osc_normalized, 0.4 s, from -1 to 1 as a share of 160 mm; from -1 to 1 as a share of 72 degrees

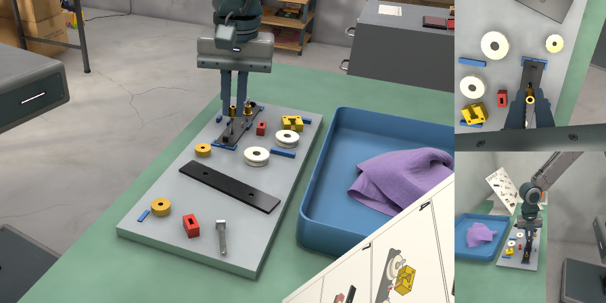R 541 235 71, 0 0 -100, -91 -42 0, 11. Camera 844 -314 394, -41 73 -55, 86 51 3

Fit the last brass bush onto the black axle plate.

[-0.001, -0.002, -0.094, 0.000, 0.000, 0.000, 1.00]
